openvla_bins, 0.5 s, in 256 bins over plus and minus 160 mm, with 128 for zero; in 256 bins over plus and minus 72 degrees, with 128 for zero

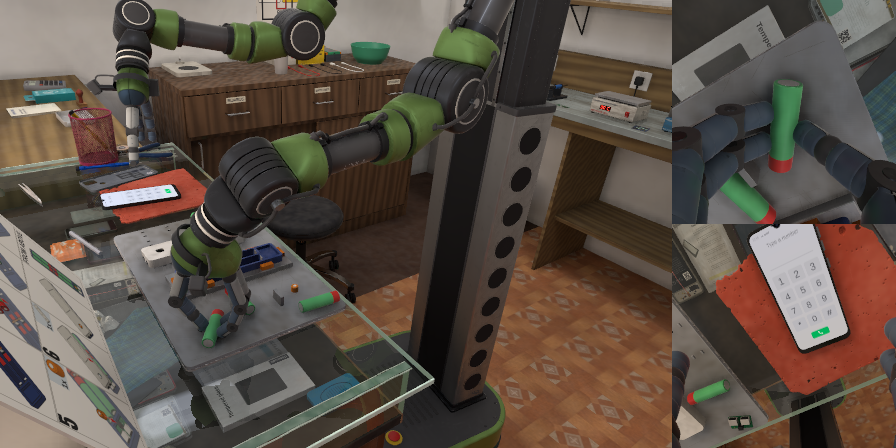R -398 -161 1008, -6 89 45, -17 -46 87, 126, tips 0 -75 146, 12 74 147, -12 74 147. L -174 138 698, -5 88 47, -100 -4 -2, 12, tips 0 15 145, 12 -15 146, -12 -15 146. Base. Camera 488, 5 -88 -47

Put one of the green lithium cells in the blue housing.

128 128 128 128 128 128 255 128 128 128 128 128 128 128 128 128 123 101 129 112 124 152 0 128 127 128 128 129 128 128 129 128 128 128 128
